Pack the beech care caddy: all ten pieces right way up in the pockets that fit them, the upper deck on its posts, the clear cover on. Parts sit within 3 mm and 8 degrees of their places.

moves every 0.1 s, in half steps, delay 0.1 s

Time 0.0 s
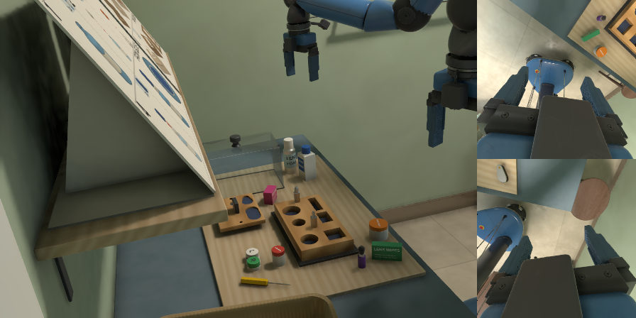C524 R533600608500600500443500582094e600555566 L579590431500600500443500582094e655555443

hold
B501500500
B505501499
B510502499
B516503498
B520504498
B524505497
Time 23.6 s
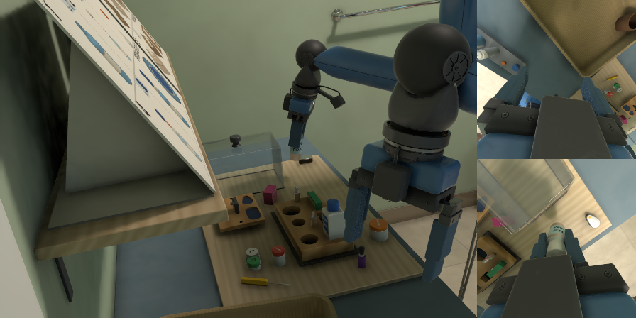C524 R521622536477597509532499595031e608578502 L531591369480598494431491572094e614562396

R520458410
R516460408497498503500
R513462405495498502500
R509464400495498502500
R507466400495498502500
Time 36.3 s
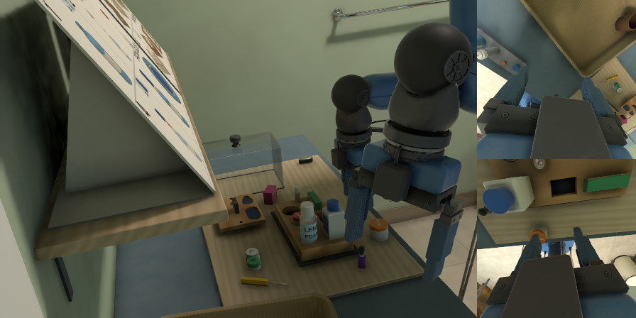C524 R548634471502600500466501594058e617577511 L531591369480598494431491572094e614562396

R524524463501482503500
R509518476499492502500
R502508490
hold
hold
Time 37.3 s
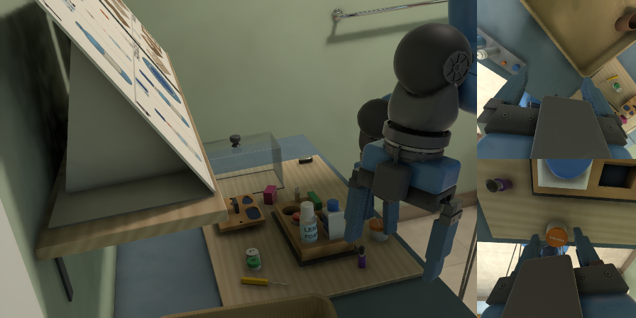C524 R552644464500600500456500590058e616577512 L531591369480598494431491572094e614563396

R500504500500500500500
hold
R500500500500500500460
R500500500500500500460
R500500500500500500460
hold
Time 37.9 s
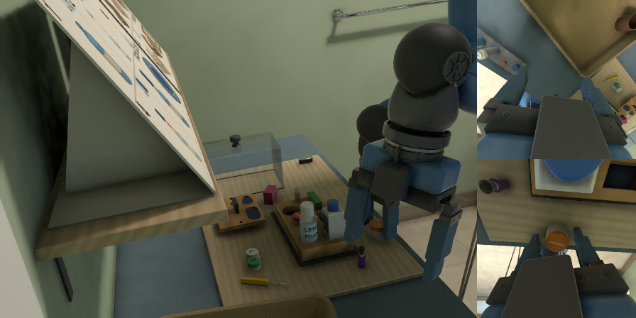C524 R552645464500600500455500589058e615577512 L531591369480598494431491572094e614563396

hold
R502498501500500500460
R502498501500500500490
R500500500500500500490
R500496500500500500490
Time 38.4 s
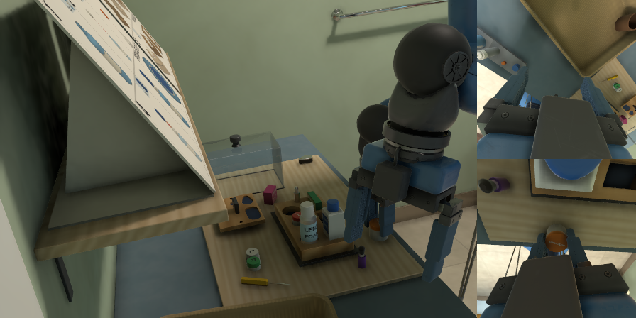C524 R553645464500600500455501589036e615577512 L531591369480598494431491572094e614563396

R500478500
R500458500
R497434503
R489416506
R475414511
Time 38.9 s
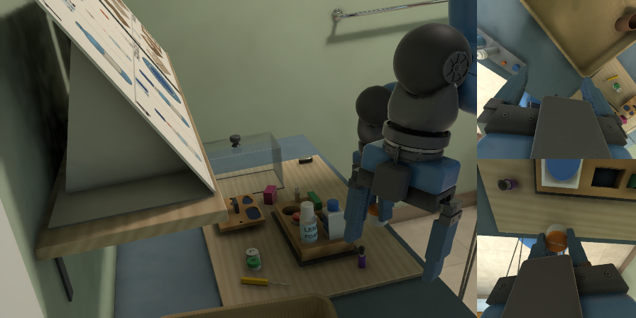C524 R551631464500600499455501589036e616577512 L531591369480598494431491572094e614562396

R459424521
R437452531
R420480540
R409502544
R408518546
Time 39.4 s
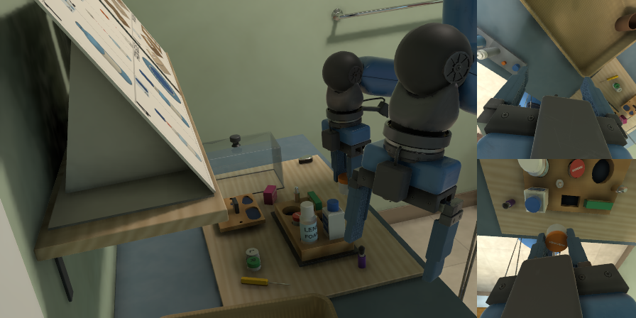C524 R534621473501600499455501589036e605578504 L531591369480598494431491572094e614563396

R408530546
R413536546
R424538540
R439540531
R460538519
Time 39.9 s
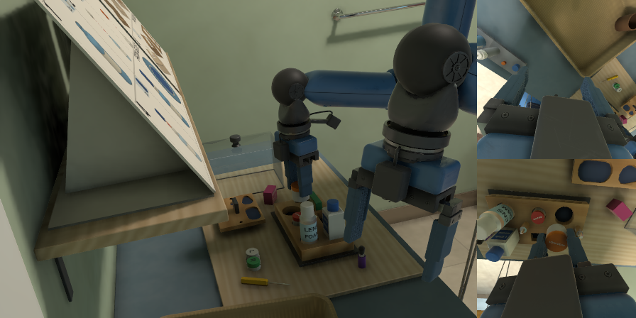C524 R512630484501600499455501589036e590577501 L531591369480598494431491572094e614563396

R481532507
R495518502
hold
hold
hold
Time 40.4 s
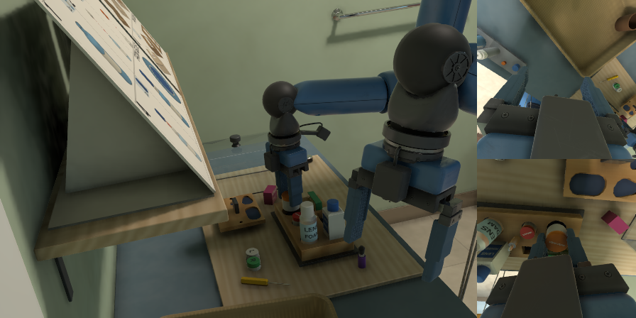C524 R510635485500600500455500589036e588576500 L531591369480598494431491572094e614563396

hold
R500504500
R500510500499500502500
R500510500
R500510500
R500510500
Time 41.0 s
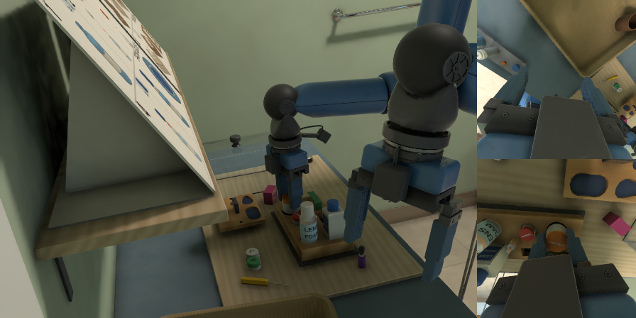C524 R510637485500600499455500589036e588577501 L531591369480598494431491572094e614562396

R500510500
R500510500
R500510500
R500508500
R502508501
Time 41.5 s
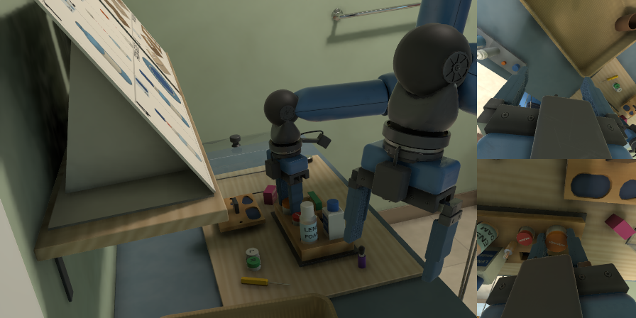C524 R509640485500600499455500589036e588577500 L531591369480598494431491572094e614563396

R502506501
hold
hold
R500500500500500500510
R500500500500500500509
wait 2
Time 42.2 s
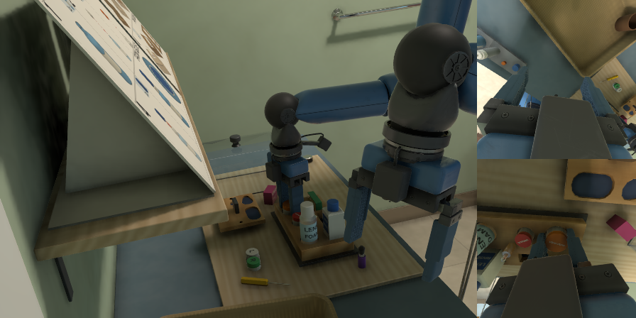C524 R510641485500600499455500589036e588577500 L531591369480598494431491572094e614563396

hold
R500500500
R500496500
R500478500
R496462500502498501500
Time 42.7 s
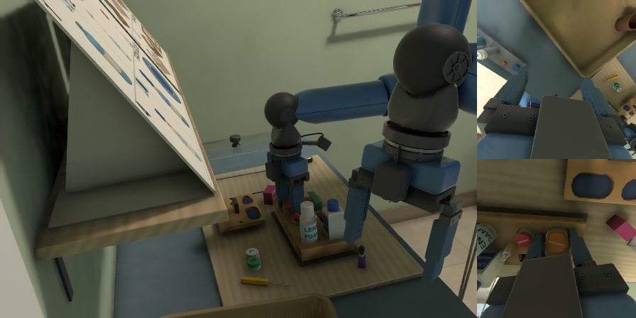C524 R509639485500600499455500589045e588577501 L531591369480598494431491572094e614563396

R480458504503492499500
R459462512503482497497
R439478531509464495500
R432494552511448494500
R448504575511440490500
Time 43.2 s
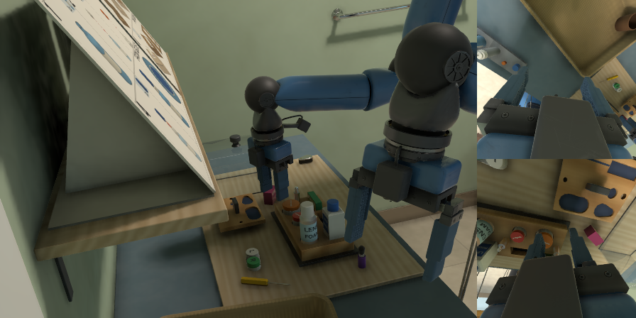C524 R497632492502600505433497574042e575573500 L531591369480598494431491572094e614563396

R475512588511440490500
R506516587510448492500
R526518573510458493500
R529520551507472494500
R522518528503486497500
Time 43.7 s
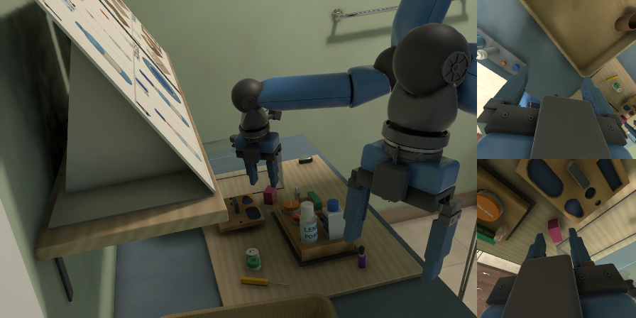C524 R498636512506599515408500538042e574573504 L531591369480598494431491572094e614563396

R512512512501494498500
hold
hold
hold
R500514500502500501500
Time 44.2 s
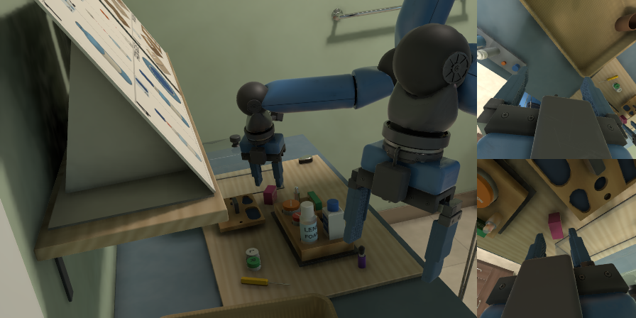C524 R499638514507598516407500536042e575573504 L531591369480598494431491572094e614563396

R499528497501498503500
R499530497
R500526500500500500460
R500514500500500500460
R500504500500500500460
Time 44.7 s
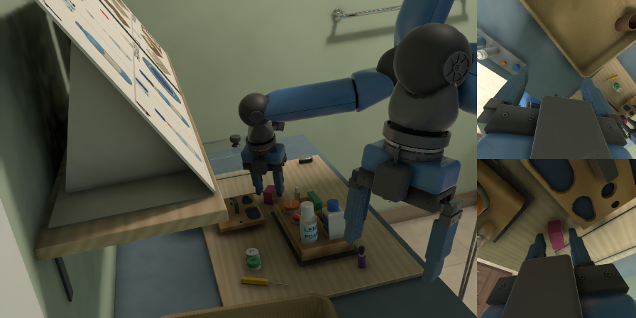C524 R499645514506598517406500535035e575573504 L531591369480598494431491572094e614563396

R500500500500500500465
hold
hold
R500496500
R499480497500502500500
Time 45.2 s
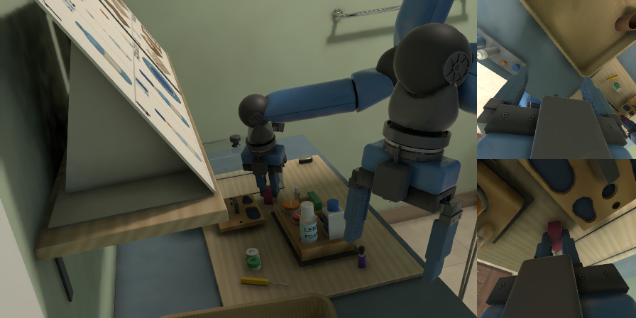C524 R499644514506598517406500535021e575573504 L531591369480598494431491572094e614563396

R499464493499508502500
R497456479498524504500
R495456463497542507500
R497462454496556509500
R500470452495562506500
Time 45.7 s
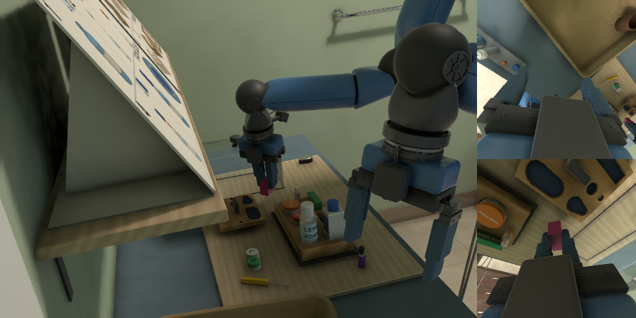C524 R498634506505599513421496561021e575573502 L531591369480598494431491572094e614562396

R504476453495564506500
R508480455495564506500
R513484458493564506500
R517484459494564504500
R520486461495564502500
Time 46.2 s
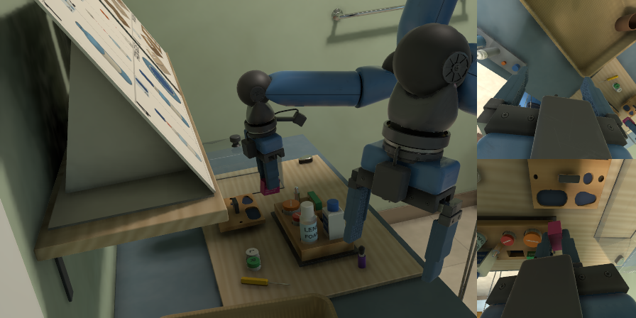C524 R501628494505600505471497596021e577574500 L531591369480598494431491572094e614562396

R519486463495564502500
R521486464495564502500
R527488466495564502500
R529490467494564499500
R529492470493564497500
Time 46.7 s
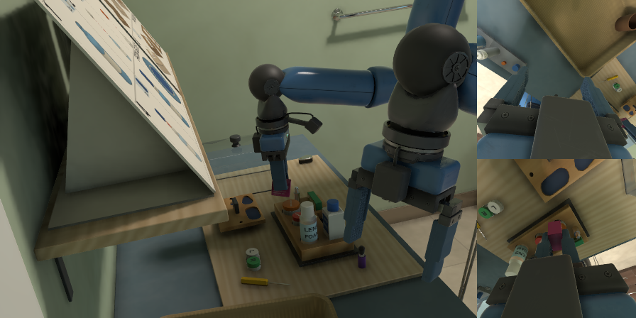C524 R506625485504600498526501597021e582575500 L531591369480598494431491572094e614562396

R532492473493564497500
R536494475495564497500
R537496477495564496500
R541500479494564495500
R543506483493562492500
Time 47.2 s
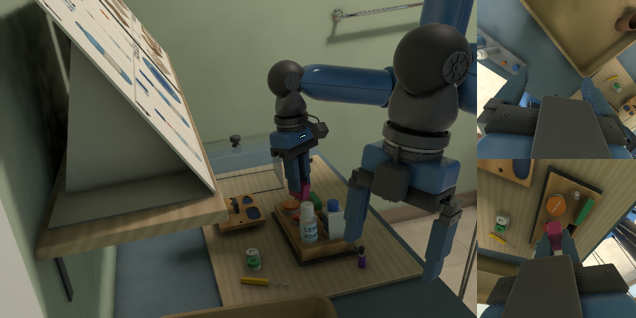C524 R517624477503599489581504559021e592577501 L531591369480598494431491572094e614562396

R543514487493560492500
R539526492494550493500
R533538495496538494500
R521540498499522497500
R506534501500508500500
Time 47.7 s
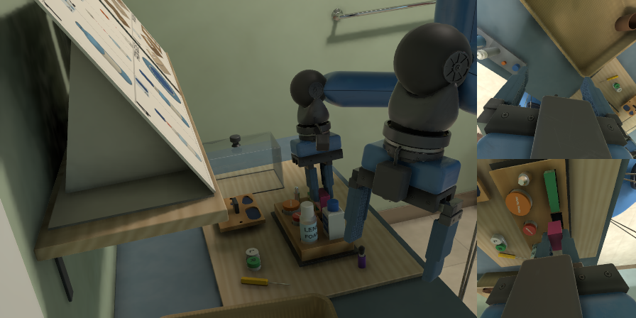C524 R526632475503599484598500521021e602578503 L531591369480598494431491572094e614562396

R500520500
hold
hold
hold
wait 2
R502502501500502500500
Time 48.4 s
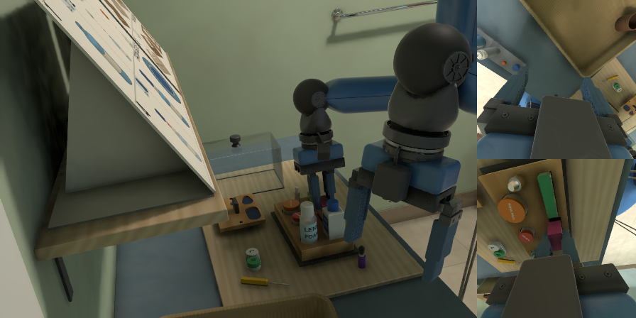C524 R526634475503599484598500521021e602578503 L531591369480598494431491572094e614563396

R502506501498502499500
R502510501
R499510502
R500510500
R500508500
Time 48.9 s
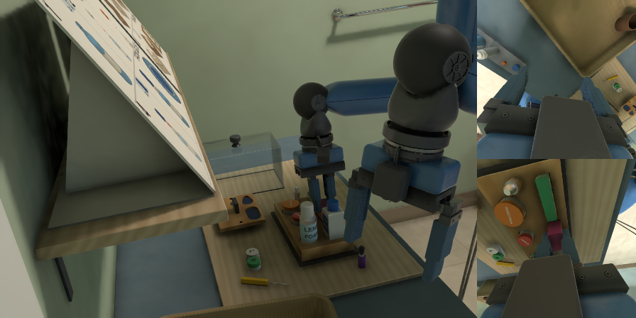C524 R527637475503598483598500520021e603578503 L531591369480598494431491572094e614563396

R500510500
R502510501
R500510500
R500510500
R500506500
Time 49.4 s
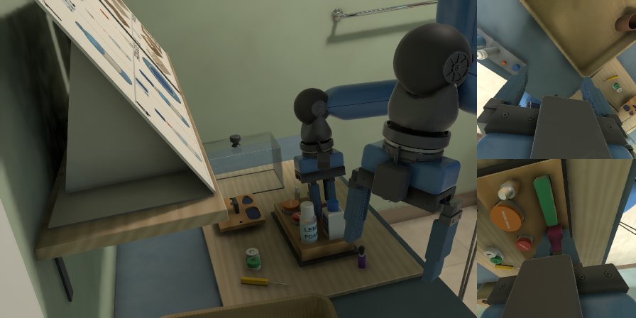C524 R527640475503598483598500520021e602578503 L531591369480598494431491572094e614563396

hold
R502500501
hold
R500500500
R500500500500500500510
R500500500500500500508
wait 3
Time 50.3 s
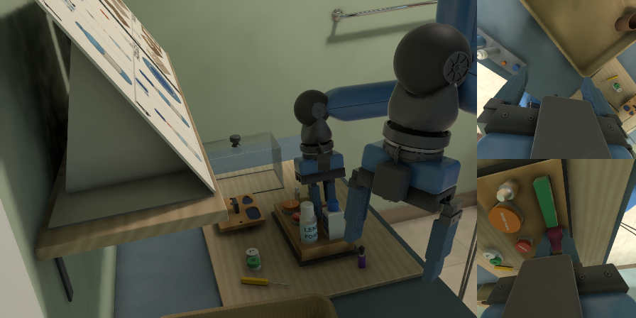C524 R527640475503598483598500520029e602578503 L531591369480598494431491572094e614563396

hold
R500492500
R500476500
R494464504
R478464510503500499500
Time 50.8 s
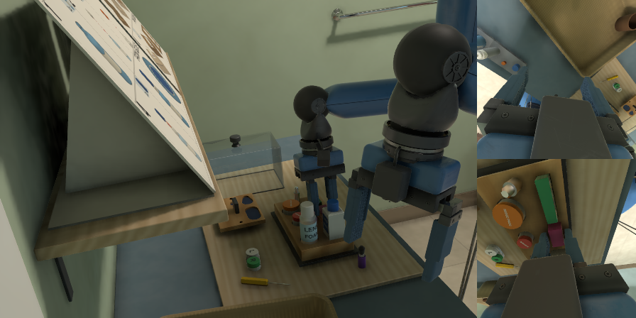C524 R526636475503598483598500520029e602578503 L531591369480598494431491572094e614563396

R456470519506500501500
R430482532508500502500
R411490540508500502500
R403494543510500502500
R403496543510500502500
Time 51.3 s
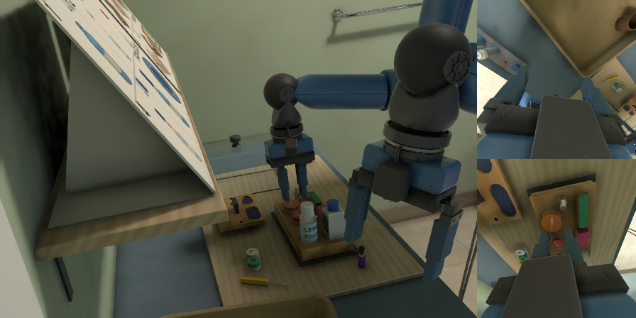C524 R506631484502599490598500520029e584576501 L531591369480598494431491572094e614563396

R403500543510500502500
R406502540510500502500
R414504539510500502500
R429508533507500503500
R451514521505500503500
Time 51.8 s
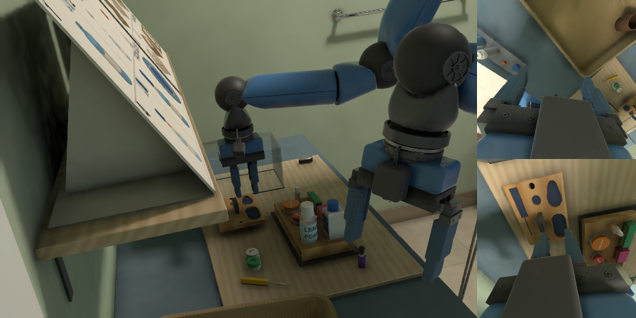C524 R482632495501600498598499520029e561567501 L531591369480598494431491572094e614563396

R472514513505500503500
R489506506
hold
hold
hold
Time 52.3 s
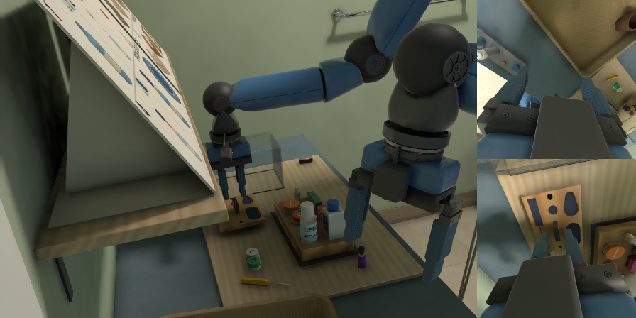C524 R478634497500600500598500520029e557565501 L531591369480598494431491572094e614563396

R501518498
R502536496497500501500
R501540498
R500534500
R500518500
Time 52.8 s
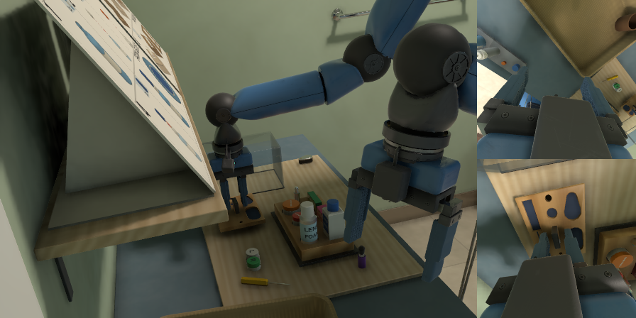C524 R478642496500600499598500520029e556564501 L531591369480598494431491572094e614563396

hold
hold
R502500501500498500471
hold
R500500500
hold
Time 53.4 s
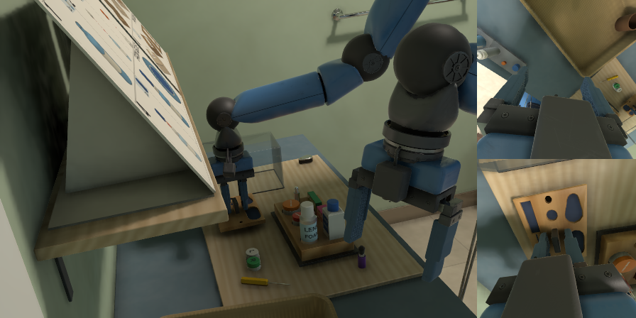C524 R478643496500600499598501521028e556564501 L531591369480598494431491572094e614563396

hold
hold
R500496500
R500484500
R505470498
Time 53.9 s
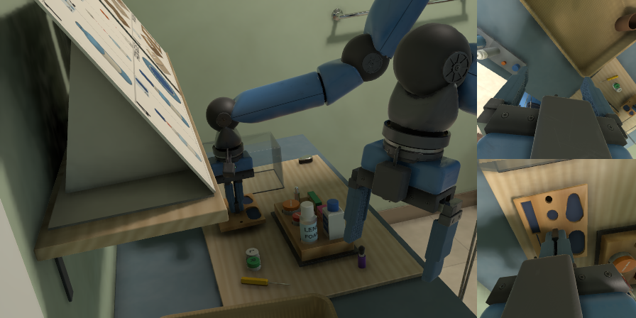C524 R478642496500600499598500521009e556564501 L531591369480598494431491572094e614563396

R519456493
R534448485
R552450478
R563456474
R569464470
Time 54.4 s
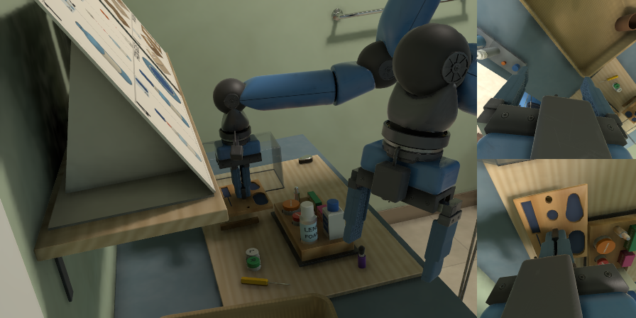C524 R487630492499600499598501521009e569571500 L531591369480598494431491572094e614562396

R572470469
R573472470
R573474470
R571480471
R565486473
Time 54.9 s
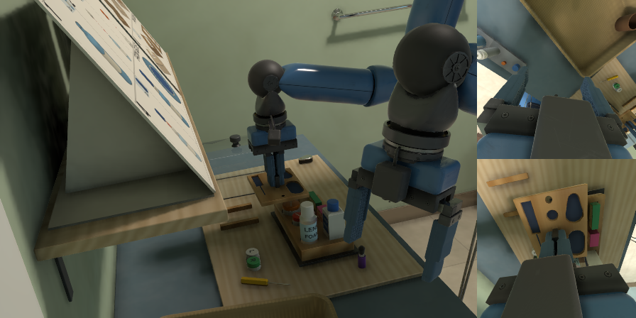C524 R507622484499600499598501521009e586576500 L531591369480598494431491572094e614562396

R552500478
R539512483
R522520490
R508522497
R503516499
